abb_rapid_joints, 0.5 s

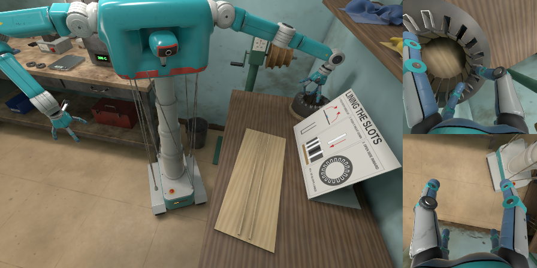R joints -11 91 -48 120 65 -51 8, 103 -485 918, -25 2 -97, 87 45 -21, 126, tips 0 -73 123, 72 0 123, 0 72 123, -72 0 123. L joints 7 74 -8 27 -92 90 -156, 181 779 1003, -7 -25 -97, -11 -96 25, 33, tips 0 23 123, 96 0 108, 0 -24 123, -96 0 108. Torso joints 652. Base. Camera 933 -71 1605, -67 21 -71, 26 96 3
T_ROB_R: MoveAbsJ [-11.3,91.2,-48.3,120.4,64.9,-51.5,8.4], vmax, fine, tool0;
T_ROB_R: g_MoveTo 126.1;
T_ROB_R: Set_thumb [0.0,-72.6,123.2];
T_ROB_R: Set_index [72.4,0.0,123.3];
T_ROB_R: Set_middle [0.0,72.4,123.3];
T_ROB_R: Set_ring [-72.4,0.0,123.3];
T_ROB_L: MoveAbsJ [7.1,73.9,-8.0,27.0,-92.3,89.6,-155.7], vmax, fine, tool0;
T_ROB_L: g_MoveTo 33.2;
T_ROB_L: Set_thumb [0.0,22.9,123.3];
T_ROB_L: Set_index [96.4,0.0,108.0];
T_ROB_L: Set_middle [0.0,-23.6,123.5];
T_ROB_L: Set_ring [-96.4,0.0,108.4];
Set_torso [652.4];
Set_base [0.0,0.0,0.0];

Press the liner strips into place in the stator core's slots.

T_ROB_R: MoveAbsJ [-11.4,91.2,-48.3,120.4,64.9,-51.5,8.5], vmax, fine, tool0;
T_ROB_R: Set_thumb [0.0,-72.5,123.2];
T_ROB_R: Set_index [72.3,0.0,123.3];
T_ROB_R: Set_middle [0.0,72.3,123.3];
T_ROB_R: Set_ring [-72.3,0.0,123.3];
T_ROB_L: MoveAbsJ [4.7,74.2,-7.1,28.8,-91.2,89.2,-155.1], vmax, fine, tool0;
T_ROB_L: g_MoveTo 33.3;
T_ROB_L: Set_thumb [0.0,23.3,122.4];
T_ROB_L: Set_index [96.4,0.0,108.1];
T_ROB_L: Set_middle [0.0,-23.5,123.5];
T_ROB_L: Set_ring [-95.6,0.0,108.6];
